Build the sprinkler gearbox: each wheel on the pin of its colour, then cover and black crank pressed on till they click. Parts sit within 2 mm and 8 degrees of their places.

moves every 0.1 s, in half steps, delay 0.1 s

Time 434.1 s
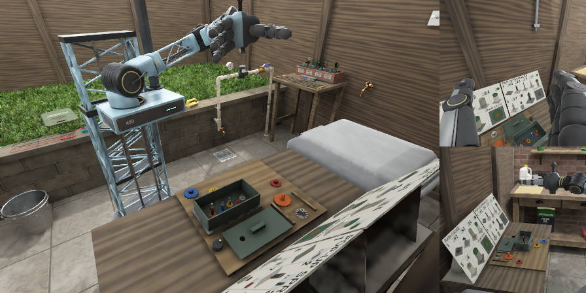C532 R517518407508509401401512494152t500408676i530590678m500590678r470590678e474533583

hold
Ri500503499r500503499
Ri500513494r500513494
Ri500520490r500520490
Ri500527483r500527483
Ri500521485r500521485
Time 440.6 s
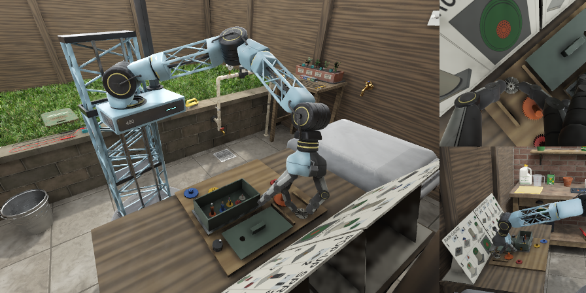C532 R559634373494593463402502521025t500474676i530624658m500523678r470616665e513533497

hold
hold
Rr500505496
Rr500505496
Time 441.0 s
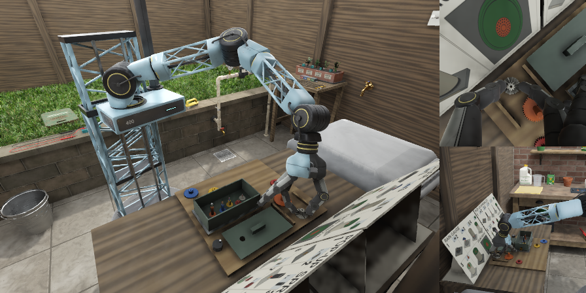C532 R559635373494593463402502521025t500474676i530625657m500523678r470618663e514534496

Rr500505496
R497500500t500503500m500498500r500504496
Rt500506500m500495500
Rt500506500m500495500r500502498
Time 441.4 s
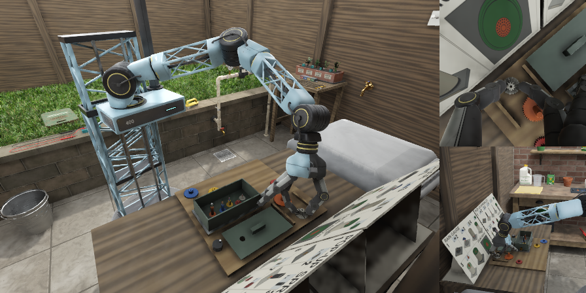C532 R559635373494593463402502521024t500475676i530625657m500522678r470623659e514534496

Rt500506500m500494500
Rt500506500m500494500
Rt500504498m500494498
Rt500509495i500494505m500485493r500500499
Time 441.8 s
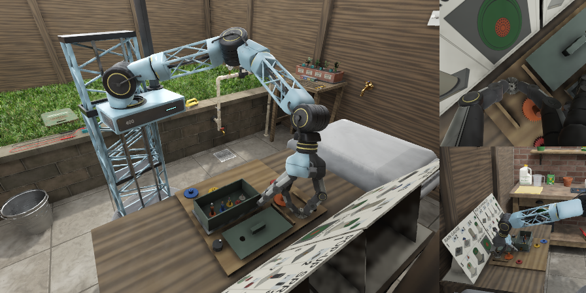C532 R559635373494593463402502521015t500480677i530625657m500519679r470621660e513533496

Rt500515493i500493506m500476488r500496503
Rt500516493i500492506m500474488r500493505
Ri500492506r500494504
R500498500t500512496i500492506m500481492r500496503
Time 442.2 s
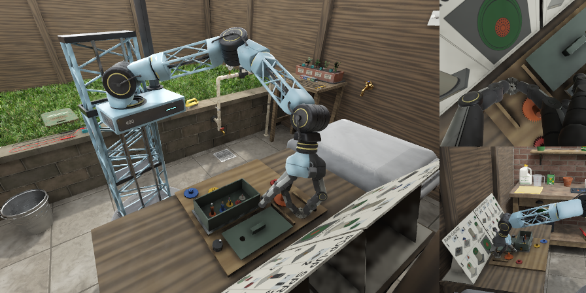C532 R559635373494593463402502521014t500481676i530618662m500519679r470613666e514534496

R500492500t500507497i500492505m500488495r500499501
R500484500i500492505
R500470500i500492505
R500462500i500492505
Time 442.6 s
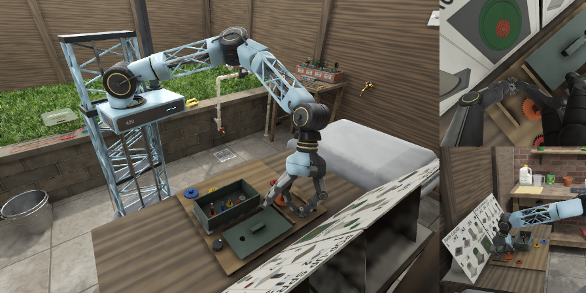C532 R559634373494593463402502521014t500481676i530608669m500519679r470608670e513533497

R498462499i500492505
R498472499i500493504
R498484499
hold
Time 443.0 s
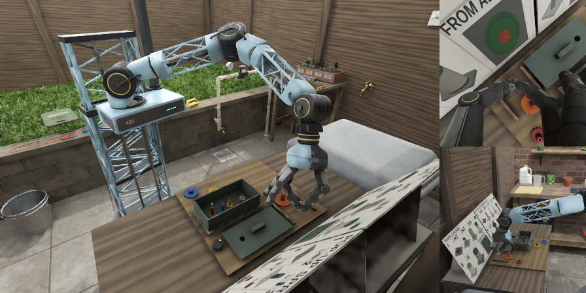C532 R559627373494593463402502521014t500481676i530599675m500519679r470608670e512529497

R500498500
hold
hold
R497480500e498494506
R492460501500496500500e493478510
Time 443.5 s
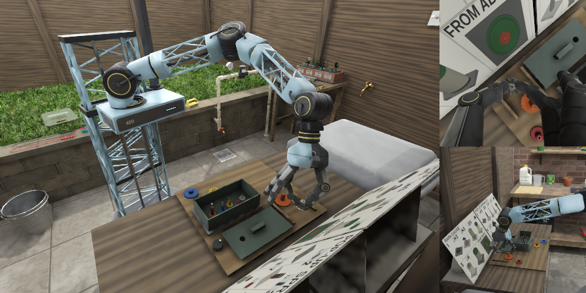C532 R559626373494593463402502521014t500481676i530597676m500519679r470608670e512528497

R481450506500484500500e484452515
R471458509500470500500e475430517
R469470509500456500500t500508497m500486494e467416511
R470482508499444502500t500511496m500483493
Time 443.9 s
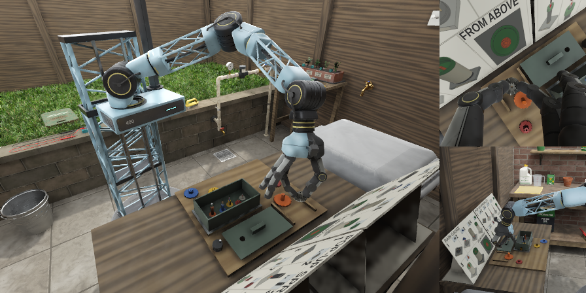C532 R555618375499593462400502506014t500481676i530597676m500519679r470608670e509520500

R469492505499440502500t500512495m500480491
R468494506497438500500t500514495m500478490
R465496507498440499500t500515494m500475489
R465496507500440500500t500516494m500474488
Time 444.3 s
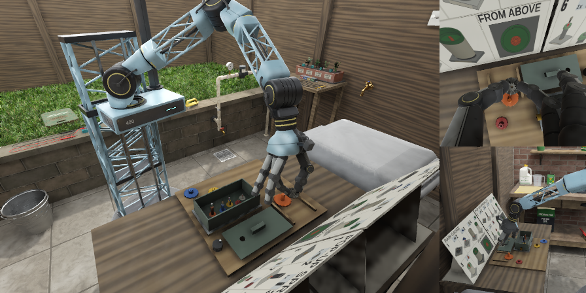C532 R550616376515592464406501465014t500481676i530597676m500519679r470608670e500500496

R464498506499442502500e433412422
R465500507499442502500e432424421
R464500509499442502500e431434415
R464500506500440500500e429442411
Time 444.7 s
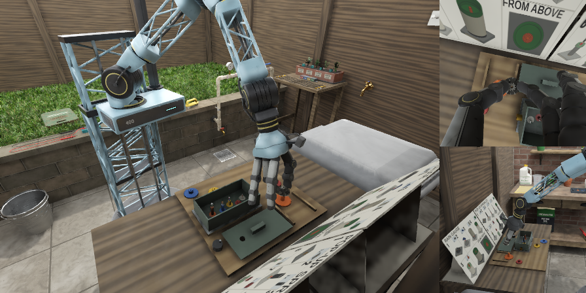C532 R543616378528592472428500430014t500481676i530597676m500519679r470608670e486482481

R464498506500440500500e431452415
R462500507500438500500
R461500509499434502500
R458502507500430503500
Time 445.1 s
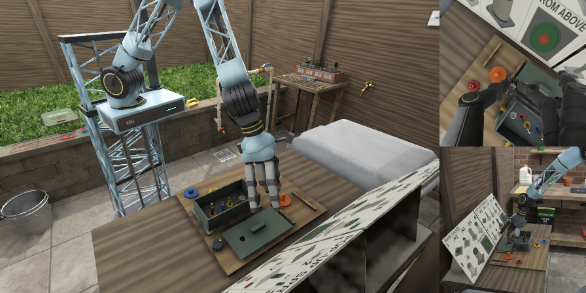C532 R536616380537592484463499407014t500481676i530597676m500519679r470608670e472471465

R460500508500430503500
R460502508500430500500e468498445
R460502508500430500500
R460502508502430501500
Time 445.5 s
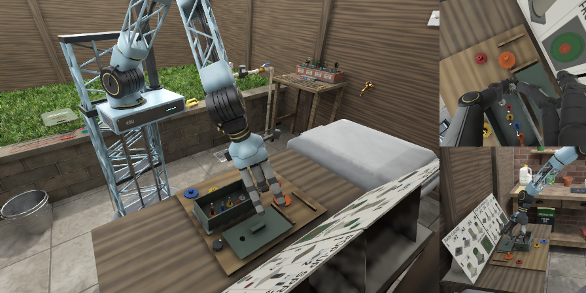C532 R528616383540592502511498401014t500481676i530597676m500519679r470608670e463468453

R462502507500430503500
R465504507499430502500
R469502505499430502500
R472504504500432503500e506518472
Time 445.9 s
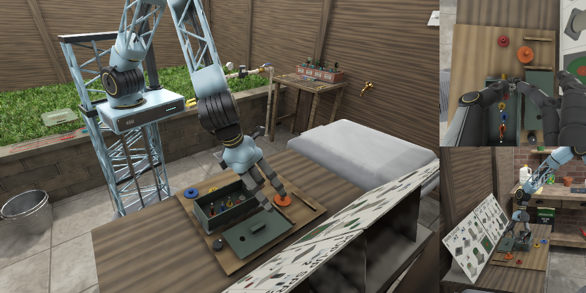C532 R521616385534592520557497418014t500481676i530597676m500519679r470608670e459470444

R478502504500436503500e511520478
R481504506499450502500
R480506507499468502500
R480506507500484500500
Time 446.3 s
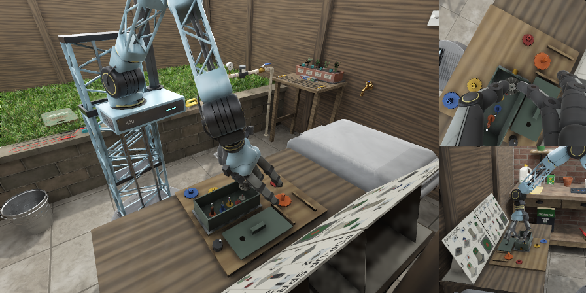C532 R516617386523593530585497447014t500481676i530597676m500519679r470608670e460473439

R485508504
R490508500t500512495i500499500m500480491r500499500
R496506499t500507497m500488495
R500504500i500499500r500499500
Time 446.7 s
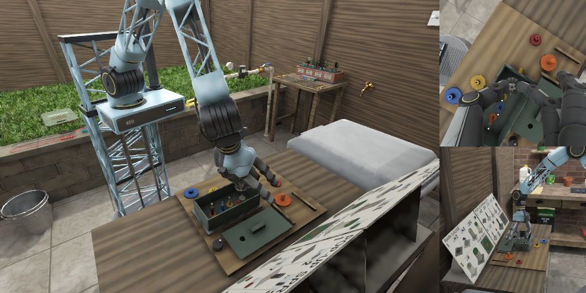C532 R513618387521592532587497451014t500481676i530596676m500519679r470607671e459473438

Ri500498500r500495503
R500500500i500499500r500494504
hold
hold
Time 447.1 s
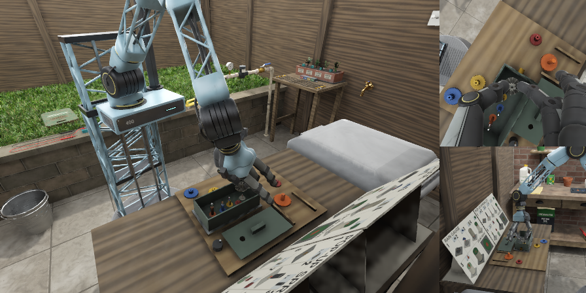C532 R513619387521592532587497450014t500481676i530594676m500519679r470602673e460473438

R505512504r500501499
R508524506
R508534506498500499500
R503534502r500498501
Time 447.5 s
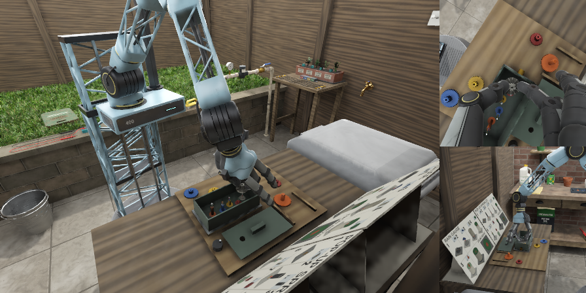C532 R515622387521593531587497450014t500481676i530594676m500519679r470602673e461474437

R499526502
R498518499
R500512500
R500510500
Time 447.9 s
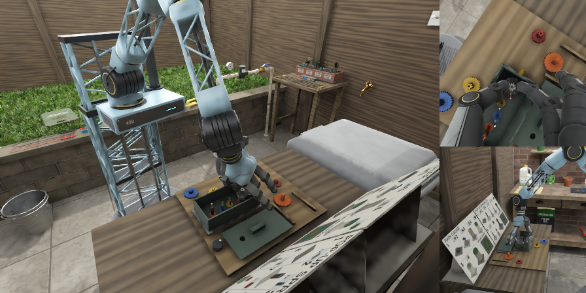C532 R515627387522593531587496450014t500481676i530594676m500519679r470600674e462477435

R499508502
hold
R500502500
hold
hold
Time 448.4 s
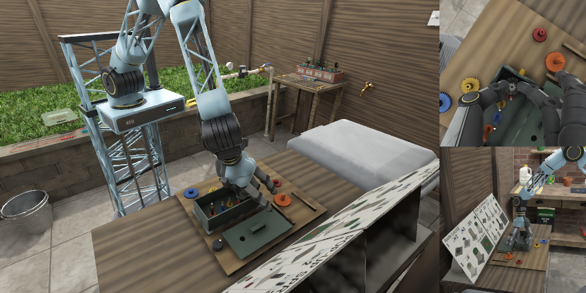C532 R515628388522593531587496450014t500481675i530594676m500519679r470600674e462478435

hold
Rt500507498i500501500
Rt500504498i500508496m500491496r500506496
Rt500499500i500517491m500498498r500517489
Rt500495500i500525484m500503499r500520486
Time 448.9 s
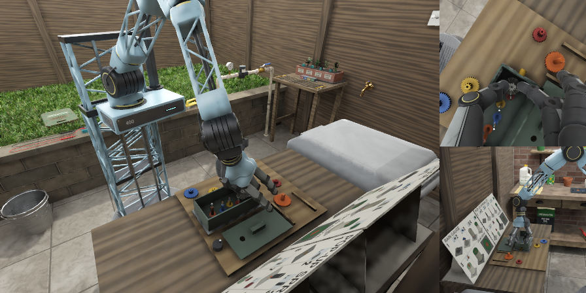C532 R515628388522593531587496450014t500481676i530599674m500519678r470603673e462478435

Rr500518486
Rt500495500i500513490m500503500
Ri500507494
Rt500495501m500502501
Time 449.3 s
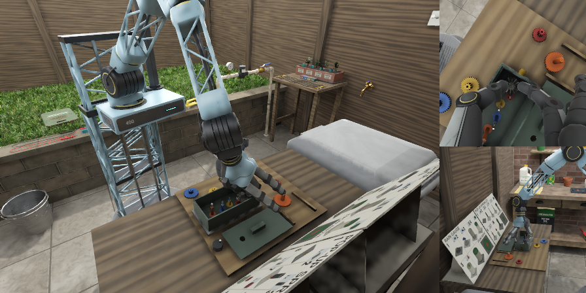C532 R515628387522593531587496451018t500478675i530622659m500520677r470624658e462478435

Rm500503501
hold
Rt500495502
Rm500504501
R499490502
R500470503t500495501m500505501
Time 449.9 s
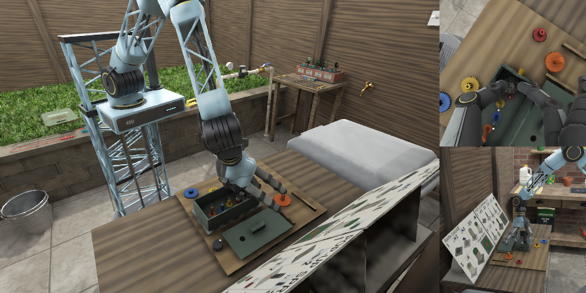C532 R515628387522593531587496451020t500477676i530625657m500520678r470625657e463478435

R507452508500508500500t500494501m500506501
R518446513503520500500t500499500m500501500e490468537
R523456516503538500500t500502500m500499500
R523472516503556500500t500503499
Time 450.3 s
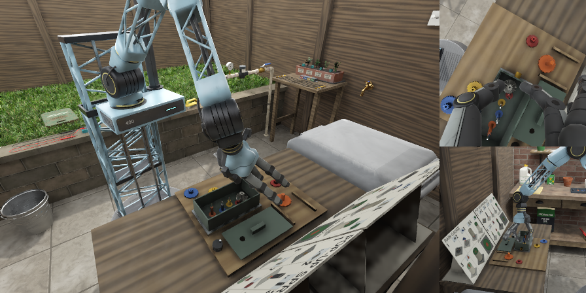C532 R517619389524592530582497443029t500472677i530625657m500525678r470625657e460473439

R518484516502568501500
R517492517503572500500
R520496520503572500500
R523496519503572500500e504480552
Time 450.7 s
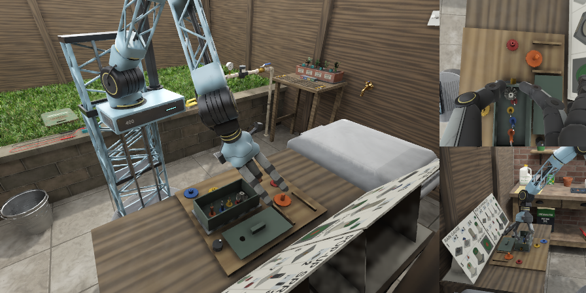C532 R521616392535592517547498412025t500475676i530625657m500523678r470625657e458467447

R525496520503572502500
R528500523502572501500
R528502523502570501500
R526502522502570501500
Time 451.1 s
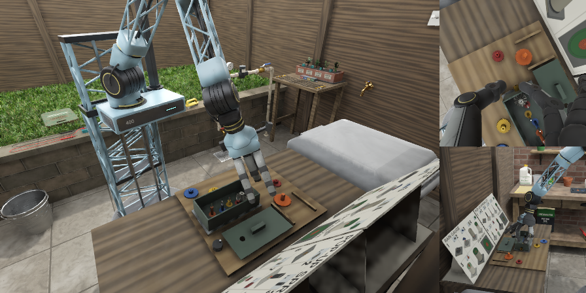C532 R526616396538592500498501400025t500475676i530625657m500523678r470625657e460464458

R529500521502568501500
R527500520502562501500e538510577
R523502519502554501500e544516582
R523502516502552501500e548524584
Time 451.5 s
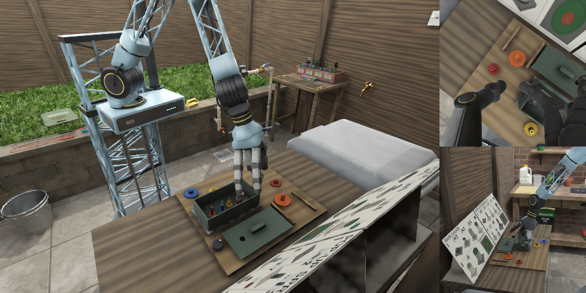C532 R531616399534593485454502411025t500475676i530625657m500523678r470625657e466464472

R523502516502550501500e548530590
R521502515502550501500e554540596
R521502515502550501500
R523502516502552501500
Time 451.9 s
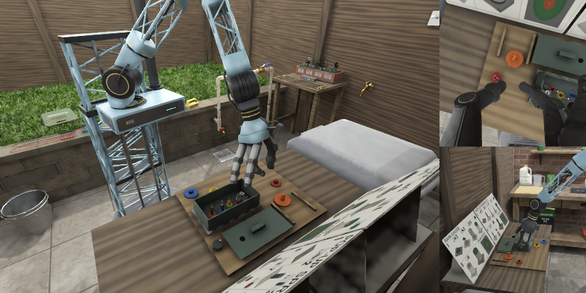C532 R535617402526593476426503433025t500475676i530625657m500523678r470625657e475470489

R522504514502554501500
R522506514499556502500
R522506514500558503500
R521508515502562501500
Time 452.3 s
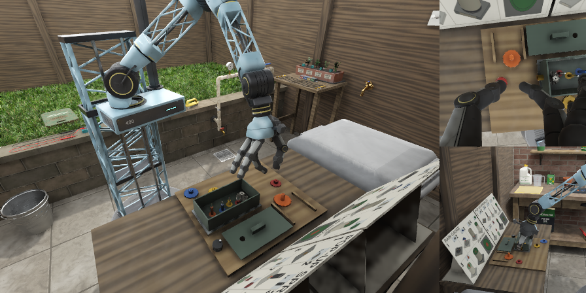C532 R539617405514594469406503465025t500475676i530625657m500523678r470625657e487483509

R521510513502564501500
R521520513502560501500e548606557
R524530515502550501500
R521542513502534501500
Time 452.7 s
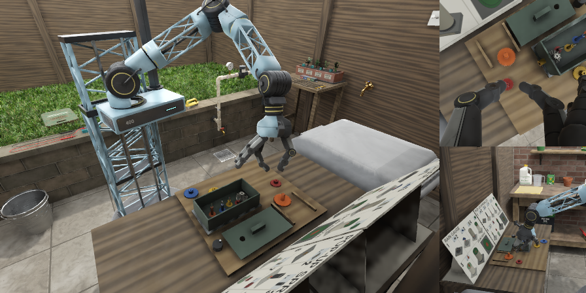C532 R543620408500594467400502508025t500475676i530625657m500523678r470625657e497503524

R516548509500516500500
R508542503
R503528502
R500514500
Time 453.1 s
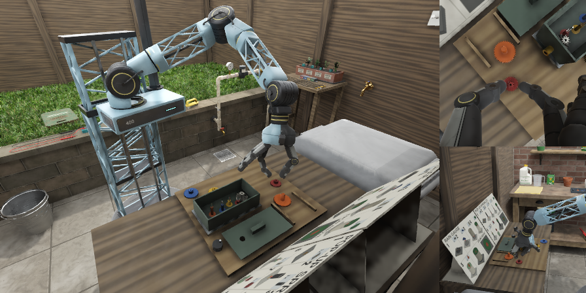C532 R546629409495594467402502519025t500475676i530625657m500523678r470625657e503515526

R500508500
R498504499
hold
hold
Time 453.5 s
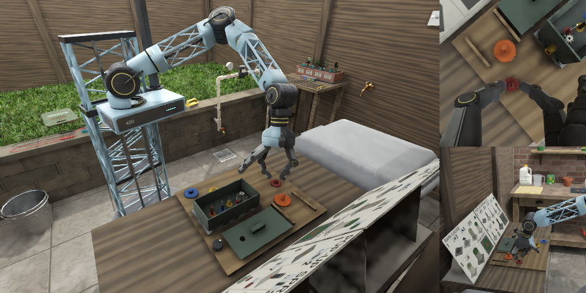C532 R546630409496594467402502518025t500475676i530625657m500523678r470625657e503516526

R500500500
hold
R500504500
R500514500
R499524502
R499524502
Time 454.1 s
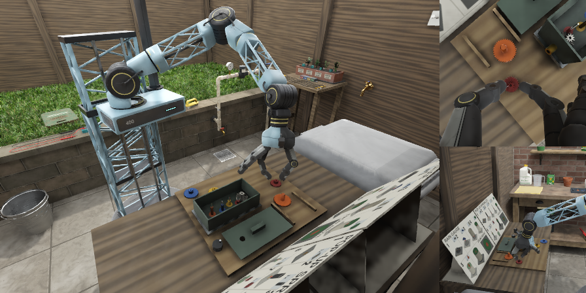C532 R546631409496594468402502518025t500475676i530625657m500523678r470625657e503516526

R498518499
R498510499
R500506500
hold
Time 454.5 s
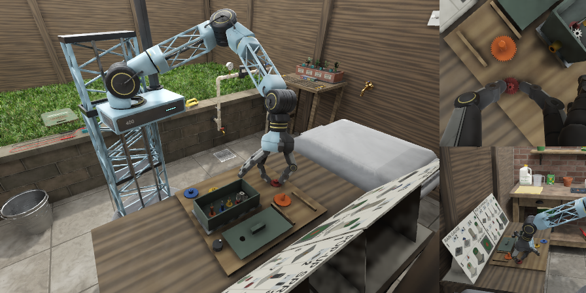C532 R546635409496594467402502518025t500475676i530625657m500523678r470625657e504518525

R500500500
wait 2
Rm500499500
Rt500504500m500495500
Rt500505500m500494500
Rt500505500m500494500
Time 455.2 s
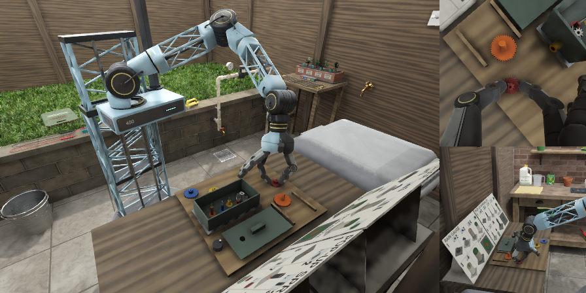C532 R546636410496594468402502518023t500475676i530625657m500522678r470625657e504518525

Rt500505500m500494500
Rt500501500m500498499
Rt500506498i500497503m500489495r500497503
Rt500511495i500494505m500480491r500495505
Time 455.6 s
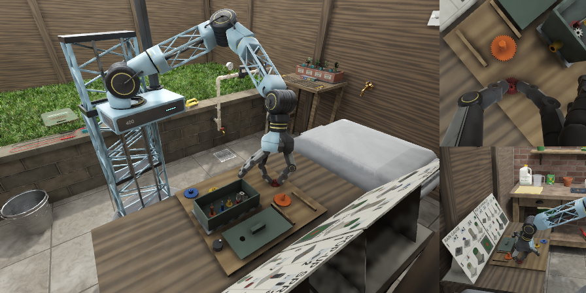C532 R546636410496594468402502518015t500480676i530625657m500518679r470625657e504518525

Rt500516493i500493506m500474488r500493506
Rt500515494i500492506r500492506
Ri500492506r500492506
R500496500i500492506r500492506
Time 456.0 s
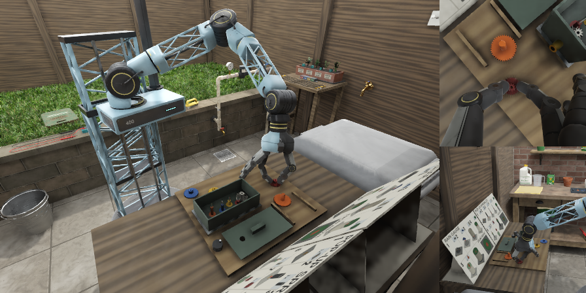C532 R546636410496594468402502518013t500481675i530617663m500518679r470617663e504518525

R500488500i500492505r500492505
R498474499i500492505r500492505e495490506
R498464499i500492505r500492505e492486507
R500462500i500492505r500492505e491482506
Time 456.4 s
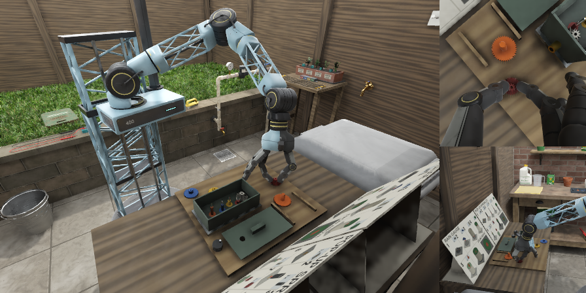C532 R546633410496594468402502518013t500481675i530607669m500518679r470607670e504517526

R500468500i500492504r500492504e492486504
R500478500e495490504
Ri500495502r500496502e499498502
Ri500497502r500496501
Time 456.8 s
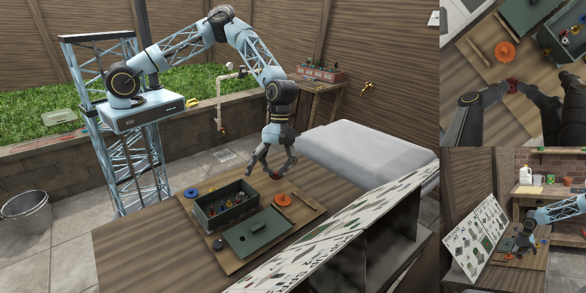C532 R546627410496595468402502518013t500481675i530598675m500518679r470598675e502514527

hold
hold
R494482495
R485464489500502500500
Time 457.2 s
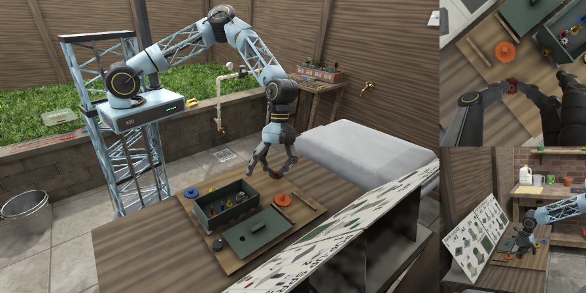C532 R546627410496594468402502518013t500481675i530595676m500518679r470594676e502514527

R464456474502508501500
R445464457502518504500
R428478440502524504500e509498467
R418486433502526504500e512504459
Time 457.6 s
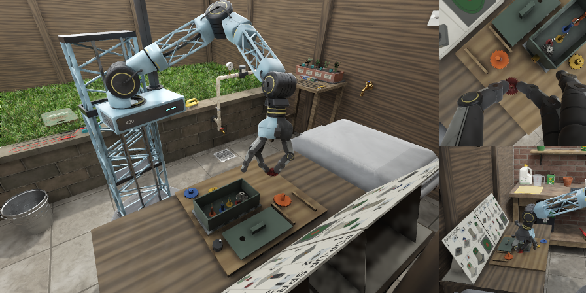C532 R540620405493595468403501524013t500481675i530595677m500518679r470594676e501510524

R412492431502526504500
R416494432501526506500
R423500439501526506500
R434508447501524506500
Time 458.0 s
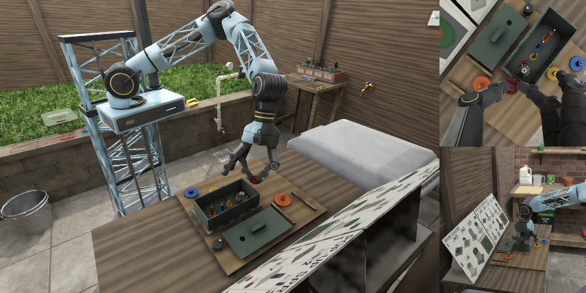C532 R523617392485595472409498541013t500481675i530595677m500518679r470594676e503510515

R451516462500516503500
R469522475e511516478
R484520488
R495516496
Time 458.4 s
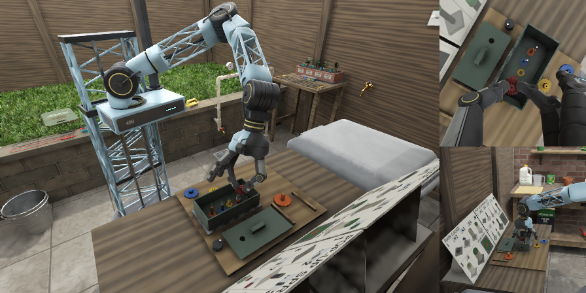C532 R512620383480595474414496551013t500481675i530595677m500518679r470594676e506513507

R500510500
R500506500
hold
hold
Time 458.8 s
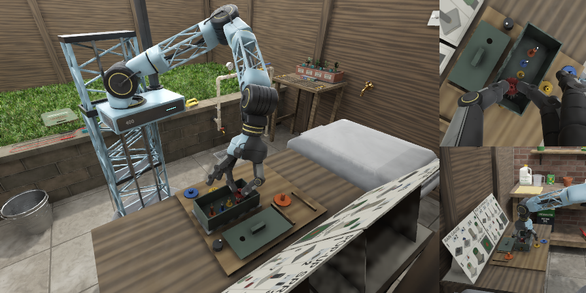C532 R512623383480594474414496551013t500481675i530595677m500518679r470594676e506514507

hold
R494504498
R490510497
R490514497
R496512499
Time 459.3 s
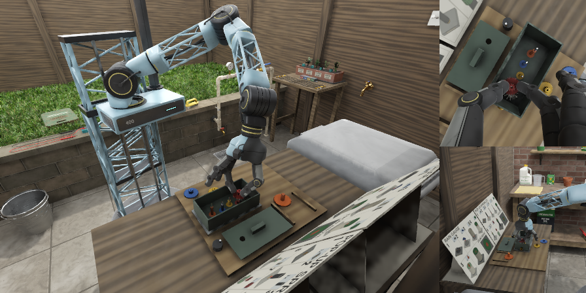C532 R511624383480594474414496551013t500481675i530595677m500518679r470594676e507514506

R498512499
R500514500
R500514500
R500514500
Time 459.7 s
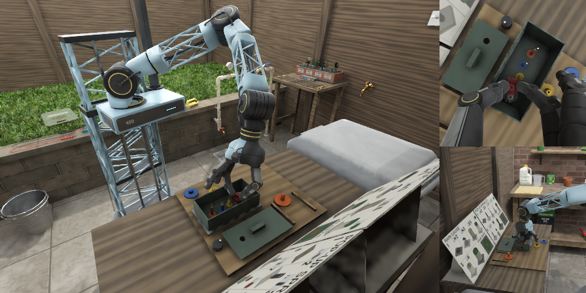C532 R510626382480594474414496551013t500481675i530595677m500518679r470594676e507515505

R500510500
R500506500
hold
hold
